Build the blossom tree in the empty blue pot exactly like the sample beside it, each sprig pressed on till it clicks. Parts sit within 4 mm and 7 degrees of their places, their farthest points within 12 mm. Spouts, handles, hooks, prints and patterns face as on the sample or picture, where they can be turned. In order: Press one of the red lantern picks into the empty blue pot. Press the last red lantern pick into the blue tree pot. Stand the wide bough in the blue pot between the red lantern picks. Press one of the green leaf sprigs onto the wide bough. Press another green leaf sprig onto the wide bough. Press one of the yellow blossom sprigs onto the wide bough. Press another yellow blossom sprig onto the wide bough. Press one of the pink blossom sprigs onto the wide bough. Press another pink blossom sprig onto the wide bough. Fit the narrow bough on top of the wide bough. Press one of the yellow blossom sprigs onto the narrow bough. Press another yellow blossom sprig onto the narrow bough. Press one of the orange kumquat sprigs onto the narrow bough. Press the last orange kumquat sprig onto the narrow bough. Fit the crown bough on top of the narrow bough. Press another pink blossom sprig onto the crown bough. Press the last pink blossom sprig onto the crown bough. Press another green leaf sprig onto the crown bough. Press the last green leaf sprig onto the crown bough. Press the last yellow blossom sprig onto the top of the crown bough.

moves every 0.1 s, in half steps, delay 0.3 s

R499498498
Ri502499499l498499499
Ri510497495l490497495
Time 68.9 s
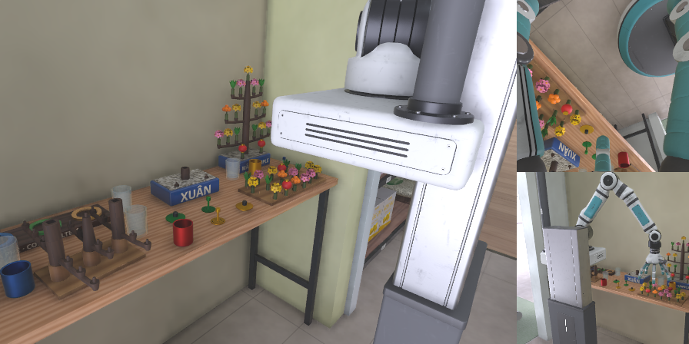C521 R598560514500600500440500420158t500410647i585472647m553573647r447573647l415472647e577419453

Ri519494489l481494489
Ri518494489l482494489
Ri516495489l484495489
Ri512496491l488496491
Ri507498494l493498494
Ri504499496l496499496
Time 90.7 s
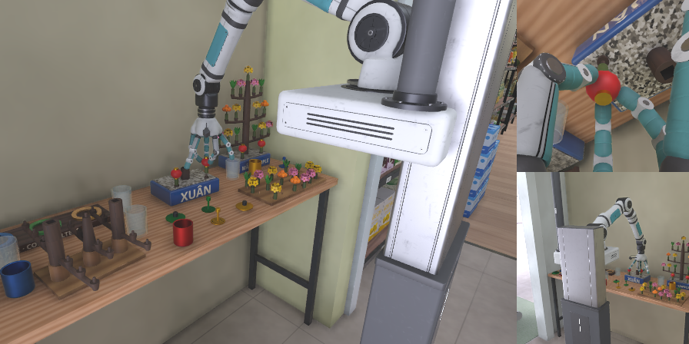C521 R461596527500600500430500571028t500479645i600468640m513518646r487518646l411471645e508454483

R502508499
R503508500
R503508500
R503508500
R503510498
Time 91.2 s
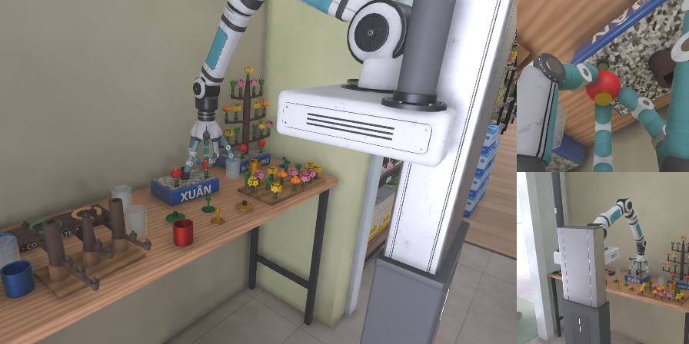C521 R461599527500600500430500571028t500479645i600468640m513518646r487518646l411471645e507456484

R503514498
R503516498
R503516500m483477483
hold
hold
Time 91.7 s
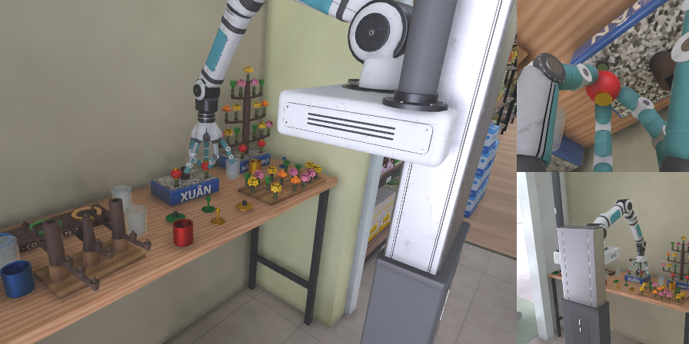C521 R461600527499600500430500571027t500479645i600468640m513518646r487518645l411471645e507457484

R504512499t500515492m491488493r508488493
R504508499t500499500m500499500r500499500
R502506499m501500500r500501500
R503502498m500501500r500501500
R504500499t500501500m500501500r500501500
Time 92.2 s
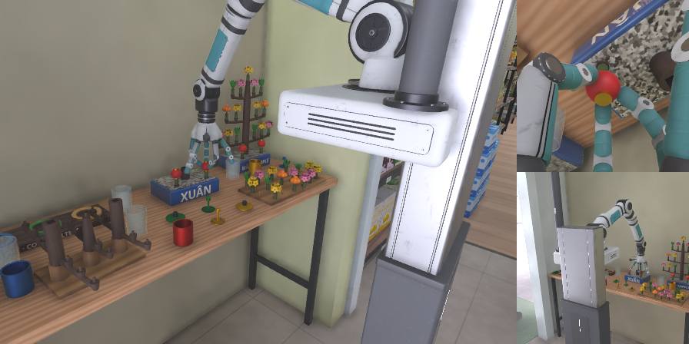C521 R461600527499600500430500571028t500478645i600468640m513518646r487518645l411471645e507457485

R504496499t500499500i501500499m501501500r499501500l498499499
R503494498t500497500m502504500r498503500
R502490499t500497499
R503478500
R502462496t500498500i508497494m501502500r498502500l490497495
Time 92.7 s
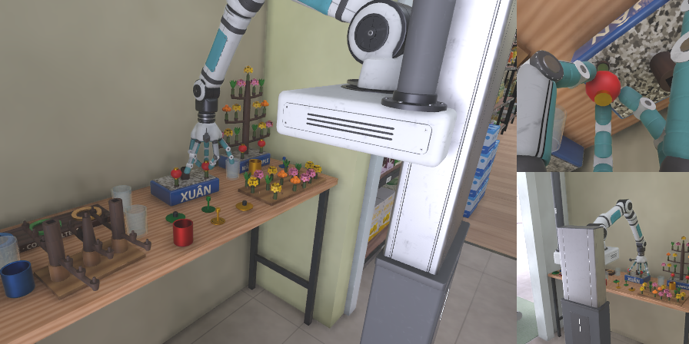C521 R461600527500600500430500571033t500476646i599468640m515520646r486520646l410471644e507457484

R494446482500504500500t500498501i513496490l484495491
R484438462500508500500m501501501r498502501l487496492
R471444432500516500500t500498501i507498494r499501501l489496491
R459456406500524500500i504499497l493497494
R452470391500526500500i504499497l493498494
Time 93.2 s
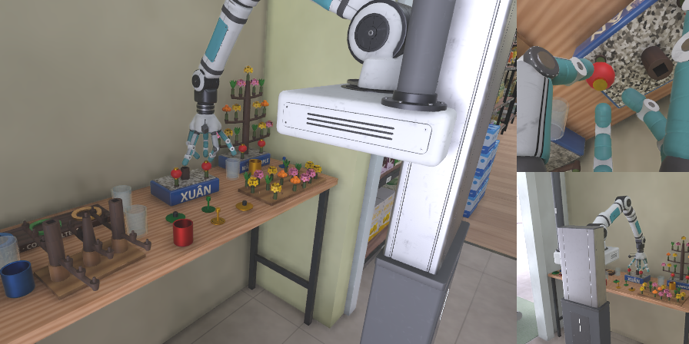C521 R460591525500600500431500573041t500472645i604466637m517523646r483523646l398467638e508451482

R452478386499526498500l496499496
R453482388499526498500i504498496
R451486389498528501500i504498496l497499497
R451490389498528501500l498499498
R453492388498528501500
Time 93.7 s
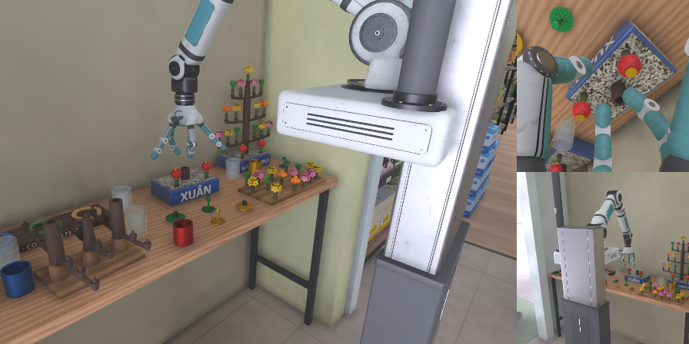C521 R449582501500600500446500584043t500471646i609465633m517524647r483524646l389464631e505441466

R453494388498526501500l496499496
R451496389498526501500l496499496
R451498389498528501500
R451498389498528501500
R453498388500528500500l497499497
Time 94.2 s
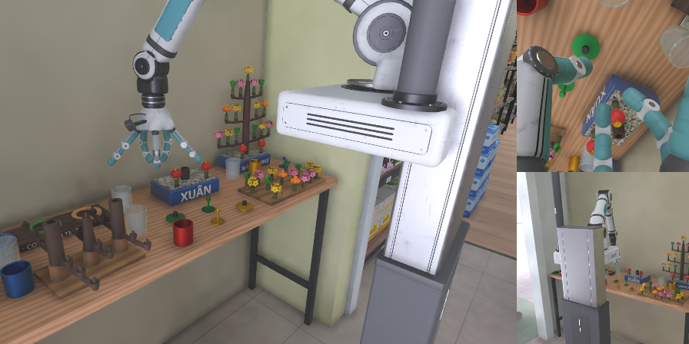C521 R434579467500600500472500596043t500471646i613463629m517524647r483524646l390464632e499439450

R453500388500528500500
R453502388498526501500
R451504389498526501500l496499496
R451506389498528501500
R454510392498526501500
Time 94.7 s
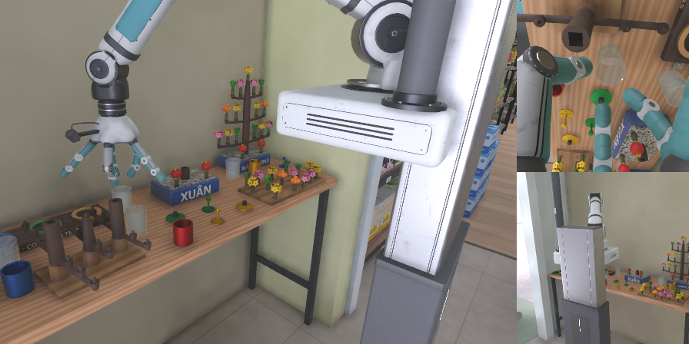C521 R422580439501600501496499600043t500471646i613463629m517524647r483524646l390464632e492443434

R460512405498522501500l497499497
R469512423500518503500
R479510448500514503500
R489510468498508501500
R496506488
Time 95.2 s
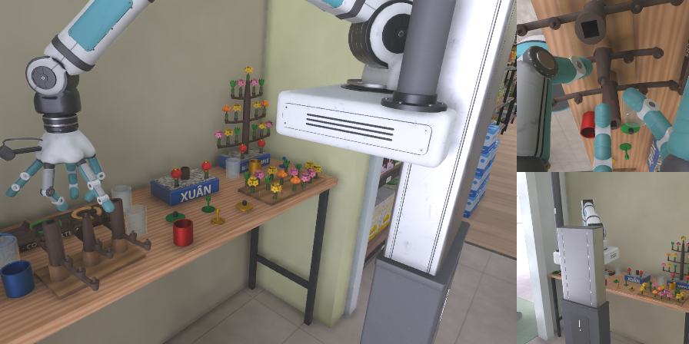C521 R408583408501600500521500598043t500470646i613463629m517524647r483524646l389464631e487454420

hold
hold
hold
R495502494500498500500
R489508488500494500500
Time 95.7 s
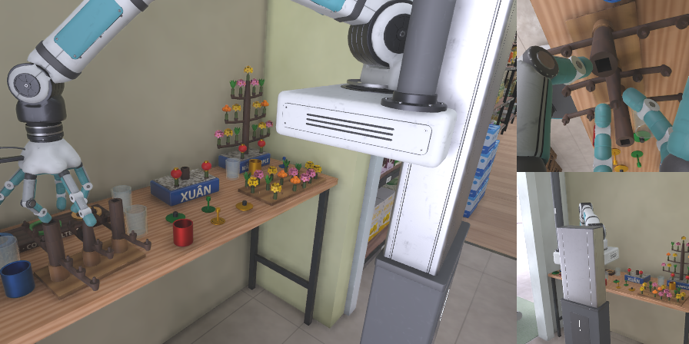C521 R405585402500600500526500596043t500470646i613463629m517524647r483524646l388464630e485459416

R488522487500494500500
R490530490500494500500t500501500m499499499r501499500l499499499
R495528496m498498499
R500520500t500506498i497501502m496494498r503495498l501500501
R503510500t500499500i500500499m501500500r500499500l499500499
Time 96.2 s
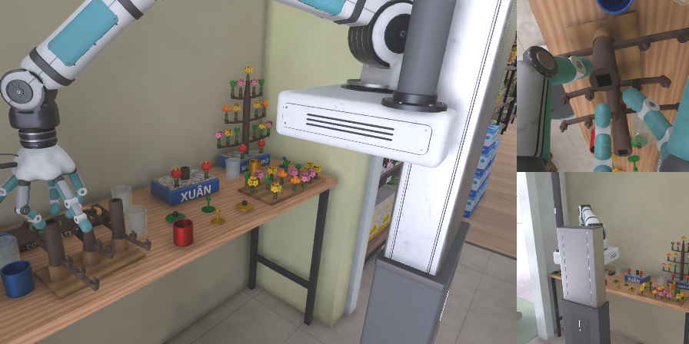C521 R402589400500600500523500597043t500471646i613463629m517524647r483524646l388464630e483463415

Rt500504499i499501501m498497499r502496499l501500500
Rt500498501i502499498m501502501r499501501l499500499
Rt500499501m500500501r500500501
Rt500501501m498498501r502498501
Rt500506500i501500500m496494500r504495500l497499497
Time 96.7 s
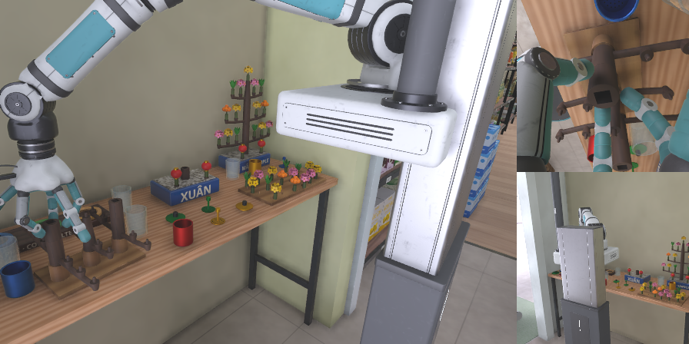C521 R402593399500600500522500598036t500474645i612464630m515521646r485521646l390464632e482468414

Rt500510500r505494500
Rt500507500
Rt500499500m499499500r501499500
Rt500510494i498501502m493490494r507490494l499500499
Rt500522486i495502504m487481487r513482487l502500501
R503496500t500530479i494502505m483477481r517477481l505501504
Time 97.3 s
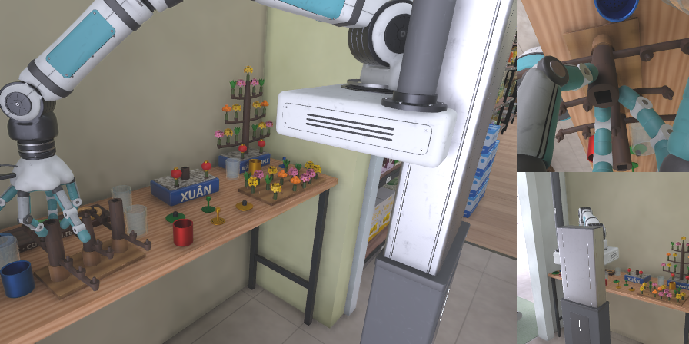C521 R402593399500600500522500598027t500479647i613463629m513518647r487518648l390464632e482468414

R503484500t500530479i494502505m483477482l506502505
R503472500t500530479i494502505m483477482r516478482l504502503
R503462500i494502505l503501502
R504456502i494502504
R504444505500498500500i494502504
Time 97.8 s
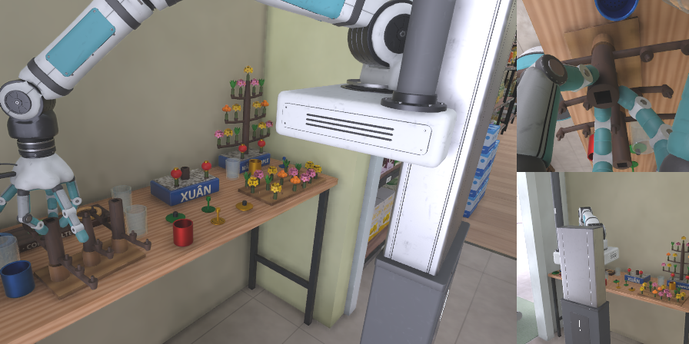C521 R402592399500600500522500598023t500480645i607465634m512516646r489515646l397466637e482467414

R507434512500496500500i493502504l498499499
R515428536500488500500i493502504
R524430562500480500500i493502504
R531440581500474500500i493502503l499500499
R534452592500470500500
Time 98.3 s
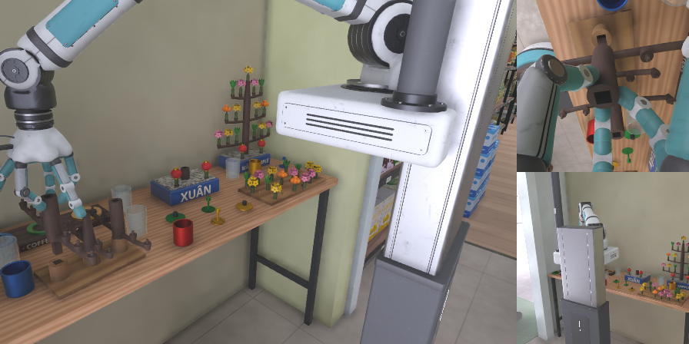C521 R402577401500600500519500598023t500480645i597468641m511516646r489515646l402468641e485458415

R535464596502468499500i497501502r517478482l501501501
R535470596502468499500l503501502
R536476598500468500500
R536478601500468500500l501500500
R536482601502466499500
